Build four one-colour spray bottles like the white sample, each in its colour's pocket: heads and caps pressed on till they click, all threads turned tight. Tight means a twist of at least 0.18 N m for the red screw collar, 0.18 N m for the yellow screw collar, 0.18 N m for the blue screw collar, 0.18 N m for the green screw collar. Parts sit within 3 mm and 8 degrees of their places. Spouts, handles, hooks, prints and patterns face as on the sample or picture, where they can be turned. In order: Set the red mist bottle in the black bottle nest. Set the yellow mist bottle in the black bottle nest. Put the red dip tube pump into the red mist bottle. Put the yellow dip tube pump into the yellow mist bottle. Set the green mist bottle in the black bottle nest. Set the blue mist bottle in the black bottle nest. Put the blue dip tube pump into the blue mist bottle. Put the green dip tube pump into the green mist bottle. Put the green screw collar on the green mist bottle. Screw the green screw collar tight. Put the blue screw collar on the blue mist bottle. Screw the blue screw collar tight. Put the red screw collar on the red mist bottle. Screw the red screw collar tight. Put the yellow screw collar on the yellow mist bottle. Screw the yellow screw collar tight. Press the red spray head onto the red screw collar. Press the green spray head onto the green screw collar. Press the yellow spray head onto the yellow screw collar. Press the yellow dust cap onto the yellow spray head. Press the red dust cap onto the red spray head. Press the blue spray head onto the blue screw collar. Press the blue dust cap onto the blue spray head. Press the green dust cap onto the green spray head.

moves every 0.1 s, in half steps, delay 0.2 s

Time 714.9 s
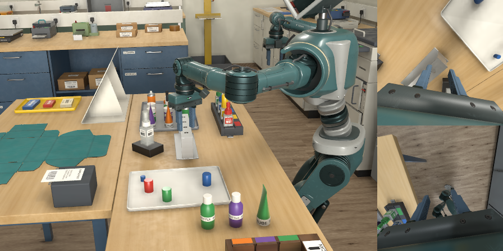C520 R603613758500600500599500514052e674581755 L494630588500600501421500439041e535573527

L443518386499480502500
L443518386500480500500
L441518385500482500500
L443520386499482502500
L443520389499482502500
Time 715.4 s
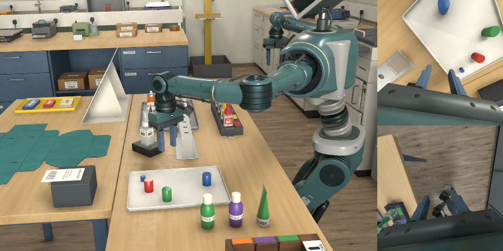C520 R603613758500600500599500515052e674581755 L480635557500600501433501426041e544577520

Re499500502 L448522397499482502500e481494513
L462532429500488500500
L478538462499494502500
L492528487
L497510498
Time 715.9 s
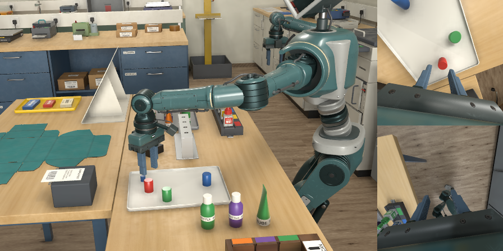C520 R603613758500600500599500514052e674581755 L468642532500600501443501418041e542577522

hold
hold
hold
hold
hold
L500512500
